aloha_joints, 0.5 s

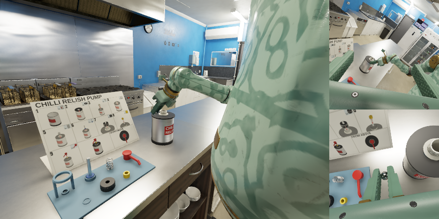R joints -9 34 -2 125 40 -95 -111, 400 -372 213, 59 -20 -79, -35 -94 -2, 13. L joints 57 43 -35 89 -67 82 -62, 478 140 557, -2 -100 -7, -94 -1 34, 110. Torso joints 583. Base. Camera 165 282 422, 27 -92 -28, -96 -29 3
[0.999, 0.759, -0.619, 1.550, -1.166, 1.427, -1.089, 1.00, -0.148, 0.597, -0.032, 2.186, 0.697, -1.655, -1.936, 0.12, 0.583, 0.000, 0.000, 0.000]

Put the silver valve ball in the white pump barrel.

[1.001, 0.759, -0.619, 1.548, -1.166, 1.428, -1.088, 1.00, -0.272, 0.657, 0.212, 2.128, 0.751, -1.623, -1.885, 0.00, 0.582, 0.000, 0.000, 0.000]
